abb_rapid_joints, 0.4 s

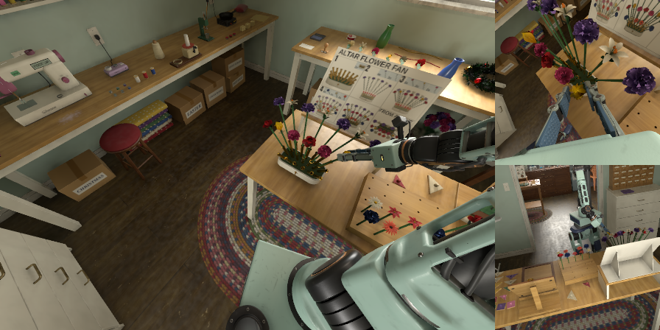R joints 42 19 14 128 58 40 -117, 471 -55 278, 42 46 -78, 67 -74 -7, 35. Torso joints 443. Base. Camera -12 157 787, 54 18 -82, 32 -95 0
MoveAbsJ [42.4,18.9,14.3,127.5,57.8,39.6,-117.4], vmax, fine, tool0;
g_MoveTo 35.0;
Set_torso [442.6];
Set_base [0.0,0.0,0.0];

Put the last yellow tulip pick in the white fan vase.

MoveAbsJ [41.9,22.1,15.3,127.3,60.1,36.8,-119.9], vmax, fine, tool0;
g_MoveTo 27.4;
